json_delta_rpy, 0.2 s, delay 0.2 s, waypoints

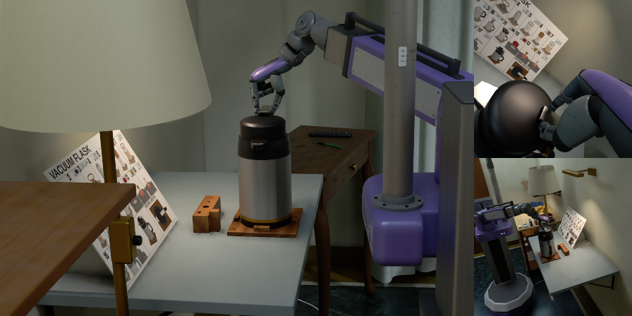R 483 429 292, 3 4 -100, 11 99 5, 3, tips 17 30 122, 17 65 123, 7 33 70, -8 29 64, -17 31 57. Base. Camera -1295 340 694, 96 9 -28, 8 -100 -4

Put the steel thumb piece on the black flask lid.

{"arm": {"position": {"x": 0.0, "y": 0.0, "z": -0.6}, "rotation": {"roll": 0.3, "pitch": 0.2, "yaw": -0.5}, "grip": 0.11, "thumb": {"thumb_x": -0.2, "thumb_y": -5.4, "thumb_z": -0.7}, "index": {"index_x": 0.4, "index_y": 5.8, "index_z": 0.3}, "middle": {"middle_x": 0.0, "middle_y": 0.1, "middle_z": 0.0}, "ring": {"ring_x": 0.0, "ring_y": -0.4, "ring_z": 0.0}, "little": {"little_x": 0.3, "little_y": -0.1, "little_z": 0.0}}, "base": {"forward": -0.3, "left": 0.3, "turn_left": 0.0}}
